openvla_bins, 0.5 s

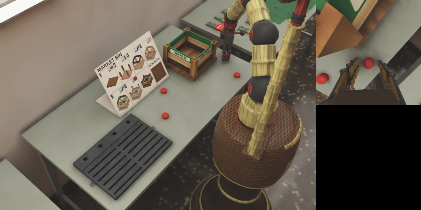R 419 -318 2241, 0 66 75, -1 -75 66, 63. Base. Camera 2306, 0 -67 -75

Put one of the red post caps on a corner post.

128 128 128 128 128 128 45 128 128 128
